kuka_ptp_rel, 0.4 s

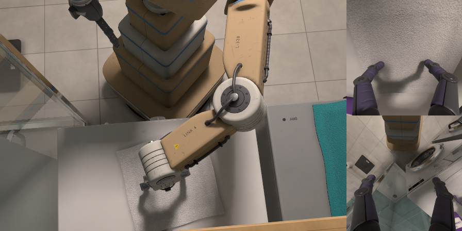R joints 121 -14 -92 90 -80 29 106, 283 26 1068, 0 0 -100, 0 100 0, 126, tips 0 -74 146, 0 74 147. L joints 94 40 -114 67 -71 10 86, 459 411 881, 1 1 -100, -85 53 0, 91, tips 0 54 146, 0 -54 147. Torso joints 527. Camera 495 472 1935, -18 -15 -97, -65 76 0

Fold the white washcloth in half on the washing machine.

R: PTP_REL {A1 -0.33, A2 -0.12, A3 -0.21, A4 0.04, A5 0.18, A6 -0.32, A7 0.11}
L: PTP_REL {A1 3.20, A2 -7.85, A3 -1.48, A4 5.56, A5 -0.35, A6 -1.66, A7 12.81}
L: GRIP(63.5)
L: SET_thumb({thumb_x 0.0, thumb_y -4.2, thumb_z 0.0})
L: SET_index({index_x 0.0, index_y 13.1, index_z 0.0})
SET_torso({t1 2.5})
